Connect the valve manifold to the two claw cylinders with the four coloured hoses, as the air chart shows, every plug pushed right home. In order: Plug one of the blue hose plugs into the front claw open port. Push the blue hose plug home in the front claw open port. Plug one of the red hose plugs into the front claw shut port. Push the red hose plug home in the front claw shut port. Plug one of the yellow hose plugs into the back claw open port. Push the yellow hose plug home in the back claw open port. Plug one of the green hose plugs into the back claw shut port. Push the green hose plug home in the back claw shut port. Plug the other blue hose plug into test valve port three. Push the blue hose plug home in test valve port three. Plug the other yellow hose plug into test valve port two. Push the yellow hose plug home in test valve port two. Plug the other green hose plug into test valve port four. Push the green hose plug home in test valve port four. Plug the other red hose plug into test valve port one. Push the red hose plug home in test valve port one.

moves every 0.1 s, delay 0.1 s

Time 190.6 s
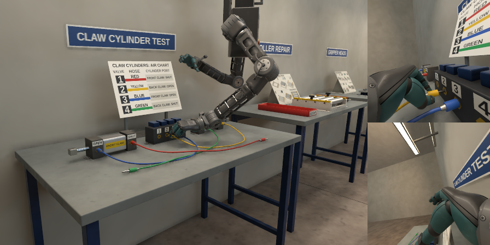C512 R510506688511542410429440464096t515488623i521606624m504606625r487607622e595536777 L487595593433573516565547559002t516466624i517442626m506456566r490459558e598510588

L500500500
Lm500499499r500499499
Lt503471487i505531484
L498500502t504469486i506533483m500499499r500498499e497500498
L496500503t504468485i506533482
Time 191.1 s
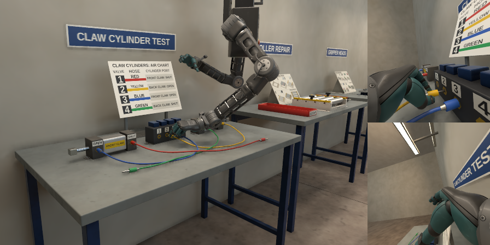C512 R510506688511542410429440464096t515488623i521606624m504606625r487607622e595536777 L487595593433573516565547560002t516466624i517442626m506456563r490458556e598510588

L495500504
L495501504
L495500505
L495499506
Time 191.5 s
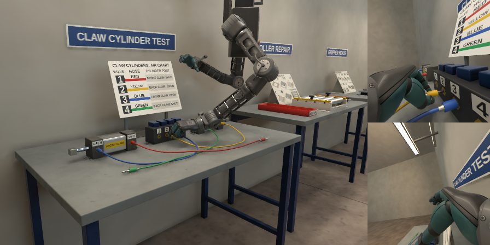C512 R510506688511542410429440464096t515488623i521606624m504606625r487607622e595536777 L486595594433573516565547560002t514466624i516442626m506455563r490457555e597511588

L495499507
L495499508
hold
L497500503
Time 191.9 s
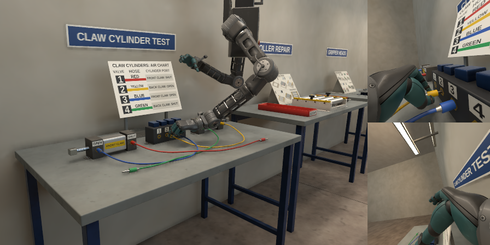C512 R510506688511542410429440464096t515488623i521606624m504606625r487607622e595536777 L485595595433573516565547560002t514466624i516442626m506455563r490457555e597511588

hold
hold
hold
L499500501t502483494i503518493
L500500499t499500500i500501500
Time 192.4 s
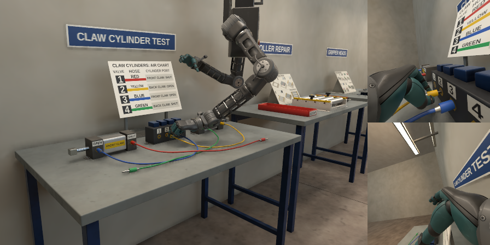C512 R510506688511542410429440464096t515488623i521606624m504606625r487607622e595536777 L485595595433573516565547560002t515466624i516442626m506455563r490457555e597511589

Lt500502500i500498500
L501500499t500504500i500496500
L503499497t500504499i499494499m500500502r500501502
L505499495t500504500m500503504r500501505
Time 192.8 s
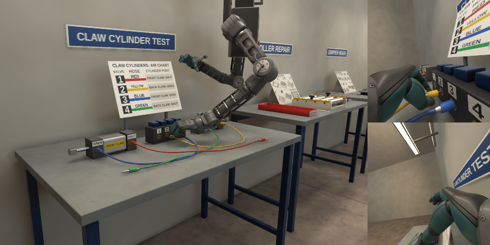C512 R510506688511542410429440464096t515488623i521606624m504606625r487607622e595536777 L485595595433573516565547559007t515469624i516440626m506455563r490457555e597511588

L506499493t500501500m500500505r500501505
L506500494i500499500m500500504r500501505
L504500496t501499500i500501500m500498505r500501505
Lm500500506r500501504
